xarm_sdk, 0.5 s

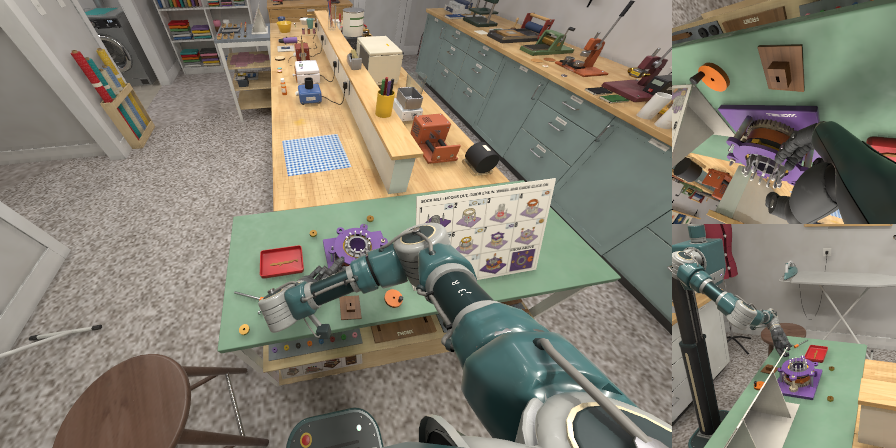R 479 -91 123, 66 -75 12, 14 -3 -99, 34, tips 15 23 124, 24 71 125, 6 72 125, -10 40 66, -22 39 60. Base. Head -10 50. Camera 129 -17 730, 63 -11 -77, -18 -98 0
arm.set_servo_cartesian([479.1, -90.9, 123.1, -83.4, 4.6, -138.1])
arm.set_gripper_position(301)
arm.move_thumb(15.0, 22.6, 124.2)
arm.move_index(24.2, 71.4, 125.3)
arm.move_middle(6.1, 71.6, 125.4)
arm.move_ring(-10.0, 39.9, 65.6)
arm.move_little(-21.7, 39.1, 59.5)
base.move(0.0, 0.0, 0.0)
head.move(-10.1, 50.0)

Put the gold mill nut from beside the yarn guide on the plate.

arm.set_servo_cartesian([448.3, 15.1, 122.1, -109.2, 6.9, -180.0])
arm.set_gripper_position(351)
arm.move_thumb(15.0, 20.3, 124.1)
arm.move_index(24.2, 74.2, 125.2)
arm.move_middle(6.1, 74.3, 125.3)
arm.move_ring(-10.1, 40.0, 65.7)
arm.move_little(-21.5, 39.0, 59.5)
base.move(-0.1, 0.1, 0.0)
